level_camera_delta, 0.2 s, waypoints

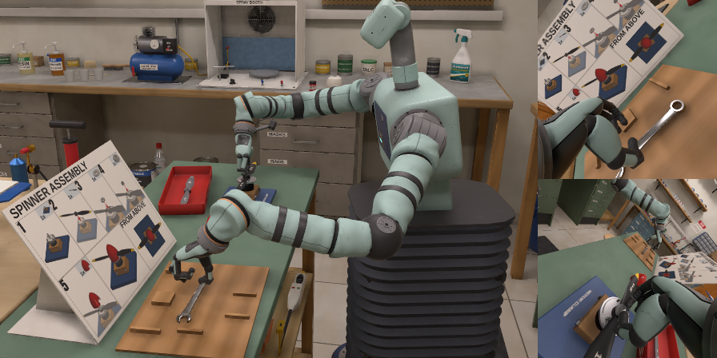R -75 598 1565, 0 100 0, -19 0 -98, 2, tips 15 28 89, 15 49 91, 5 36 57. L -166 638 1036, -1 100 0, 98 1 -20, 14, tips 14 -21 90, 14 -58 92, 5 -37 62. Base. Camera 683, 0 36 93, 100 1 0

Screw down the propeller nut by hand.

R501501501500551500498t501510495i503488493m500500498 L500500500500500500501t500501500i499500500m500500500
